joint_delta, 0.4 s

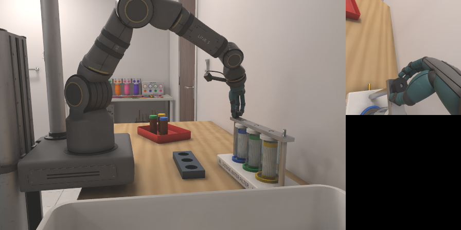R joints 40 29 48 99 8 35 -53, 533 76 180, 0 -2 -100, 68 73 -1, 37, tips 13 14 105, 20 64 106, 5 64 105. Torso joints 583. Base. Camera 144 -812 328, 18 97 -16, 98 -19 0

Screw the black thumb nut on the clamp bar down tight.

R437731560204392885148499t499500499i500501500m500501500 B500500500
